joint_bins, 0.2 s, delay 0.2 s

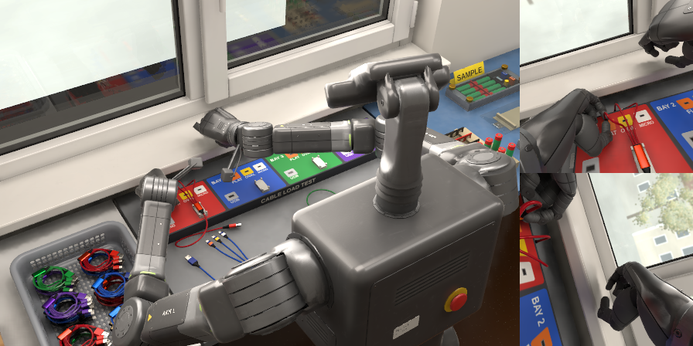R joints 71 17 -81 74 2 -51 43, 698 -40 106, 59 -28 -76, 74 55 38, 5, tips 17 32 107, 18 62 108, 7 43 74, -10 40 66, -21 39 59. L joints 42 24 -38 86 28 -54 48, 624 116 40, 16 -39 -91, -99 -10 -13, 0, tips 16 -38 106, 19 -54 109, 6 -45 63, -10 -43 56, -22 -42 51. Torso joints 244. Base. Camera -482 551 1160, 64 -39 -67, -52 -85 0

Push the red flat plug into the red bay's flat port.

128 128 128 128 128 128 128 12 128 128 128 128 128 128 128 128 128 128 128 128 128 128 128 128 127 127 127 126 128 128 0 128 128 128 128 128 128 128 128 128 128 128 128 128 128 128 128 128 128 128
